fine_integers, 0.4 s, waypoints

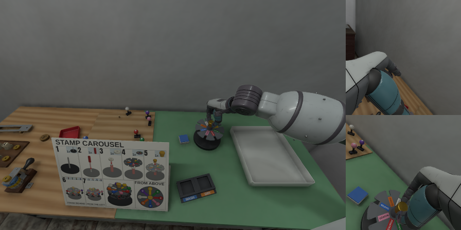R 601 -316 153, 1 0 -100, 100 6 1, 10, tips 21 36 153, 23 79 155, 9 55 79. L 536 505 559, 54 -55 -64, -69 -72 5, 83, tips 21 14 152, 22 -126 154, 8 -54 93. Base. Head -13 45. Camera 177 -18 678, 69 -16 -71, -22 -97 0
60107,-31618,15297,21487,22843,46,1031,2149,3628,15285,2331,7864,15505,882,5534,7873,53621,50459,55889,23883,-9263,10938,8320,2139,1374,15186,2179,-12552,15407,817,-5420,9345,0,0,0,-2258,7855

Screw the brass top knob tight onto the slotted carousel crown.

60008,-31636,15203,25048,18852,29,0,2471,5803,14666,2712,5476,14688,882,5537,7863,53645,50435,55881,23881,-9263,10937,8365,2133,1348,15194,2161,-12950,15255,816,-5418,9332,10,10,2,-2252,7860
